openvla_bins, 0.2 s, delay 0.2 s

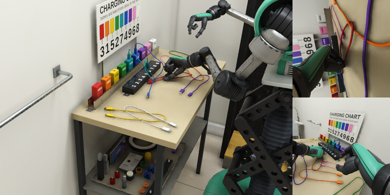R 239 -321 1746, -34 94 -8, -89 -35 -30, 14, tips 15 27 124, 15 67 126, 6 44 74, -10 40 66, -22 39 60. L 93 -92 1639, -73 69 4, 41 48 -78, 0, tips 15 -41 125, 16 -54 126, 6 -44 71, -10 -40 63, -21 -39 57. Base. Camera 744, 4 -87 -50

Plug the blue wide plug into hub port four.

128 128 128 128 128 128 37 128 128 128 128 128 128 128 128 128 128 128 128 128 128 128 129 122 125 128 128 128 0 127 134 132 127 122 131 128 128 126 128 128 127 127 128 128 128 128 128
